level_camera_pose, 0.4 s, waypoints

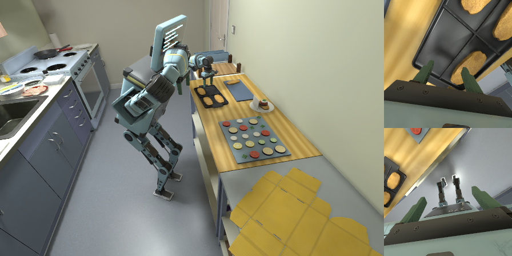R -74 517 1032, 0 100 0, -35 0 -94, 110. L 100 759 1556, 0 100 0, -80 0 -60, 67. Base. Camera 823, -3 62 78, 100 6 0
R481629508500600500465500406110 L525690639500600500420500440067 B500500500

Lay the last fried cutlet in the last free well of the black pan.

L545689648500600499453499412067
